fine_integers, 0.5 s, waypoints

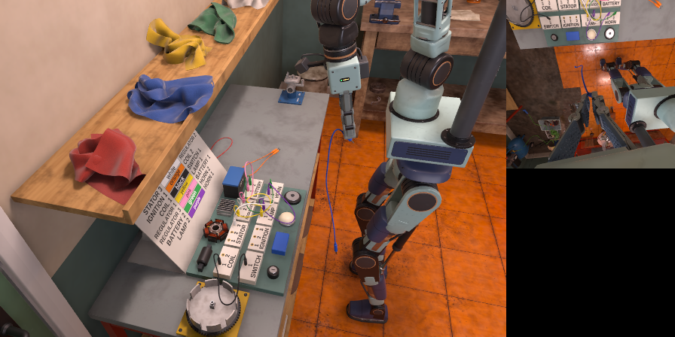R 227 368 1216, -21 -4 -98, 19 -98 0, 8. Base. Camera 244 1104 1721, 21 -72 -66, -97 -25 -3
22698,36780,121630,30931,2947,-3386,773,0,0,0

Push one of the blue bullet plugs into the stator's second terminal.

20659,36833,119019,30875,2520,-2796,492,-2,2,0
